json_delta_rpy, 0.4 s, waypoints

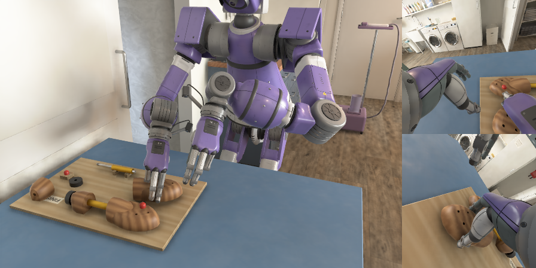R 539 -68 41, 12 -16 -98, 87 50 2, 76, tips 14 -1 125, 23 93 128, 5 89 126, -10 43 56. L 561 56 145, 17 -30 -94, -87 -50 0, 76, tips 15 -1 124, 24 -92 125, 7 -92 125, -10 -40 66. Base. Camera 1166 415 559, -80 -43 -41, -47 88 -1

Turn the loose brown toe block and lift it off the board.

{"right": {"position": {"x": 1.3, "y": -1.6, "z": -9.5}, "rotation": {"roll": -0.2, "pitch": 0.0, "yaw": 0.1}, "grip": 0.65, "thumb": {"thumb_x": 4.4, "thumb_y": 60.1, "thumb_z": -12.9}, "index": {"index_x": -0.9, "index_y": -22.5, "index_z": 1.4}, "middle": {"middle_x": 0.5, "middle_y": -29.2, "middle_z": -7.1}, "ring": {"ring_x": 0.0, "ring_y": 0.0, "ring_z": -0.1}}, "left": {"position": {"x": -0.8, "y": -0.2, "z": 0.4}, "rotation": {"roll": -0.3, "pitch": 0.0, "yaw": 0.0}, "thumb": {"thumb_x": 0.1, "thumb_y": 0.2, "thumb_z": 0.5}, "index": {"index_x": 0.0, "index_y": 0.2, "index_z": 0.6}, "middle": {"middle_x": 0.3, "middle_y": -0.2, "middle_z": 0.0}, "ring": {"ring_x": 0.0, "ring_y": 0.0, "ring_z": 0.5}}, "base": {"forward": 0.3, "left": 0.2, "turn_left": 0.0}}
